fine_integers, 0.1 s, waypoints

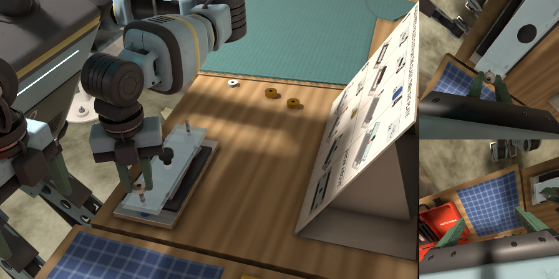R 359 -261 192, 0 0 -100, 0 100 0, 110. L 377 -63 85, 0 0 -100, 87 50 0, 25. Camera 799 -549 635, -39 70 -60, 90 42 -9
35882,-26104,19230,10,31416,-4,11000,37681,-6299,8477,15680,27202,18,2503

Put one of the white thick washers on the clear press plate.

35867,-26127,19225,10,31416,-4,11000,37698,-6324,8239,15677,27197,27,2006
